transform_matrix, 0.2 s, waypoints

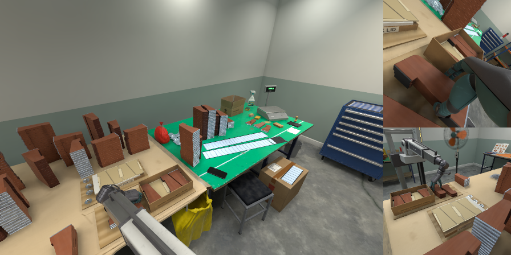R 690 -58 61, 1 -2 -100, 1 -100 2, 65, tips 15 4 122, 24 85 123, 6 84 123, -8 31 78, -18 33 70. Base. Camera 19 107 904, 63 -62 -48, -70 -71 0
matrix: 1.000 0.010 0.008 0.690 0.010 -1.000 -0.019 -0.058 0.008 0.019 -1.000 0.061; gripper: 0.065; thumb: 0.015 0.004 0.122; index: 0.024 0.085 0.123; middle: 0.006 0.084 0.123; ring: -0.008 0.031 0.078; little: -0.018 0.033 0.070
base: 0.000 0.000 0.000

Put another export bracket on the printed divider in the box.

matrix: 1.000 0.011 0.008 0.690 0.011 -1.000 -0.019 -0.058 0.007 0.019 -1.000 0.061; gripper: 0.049; thumb: 0.015 0.019 0.121; index: 0.023 0.077 0.123; middle: 0.006 0.078 0.122; ring: -0.008 0.031 0.076; little: -0.018 0.032 0.069
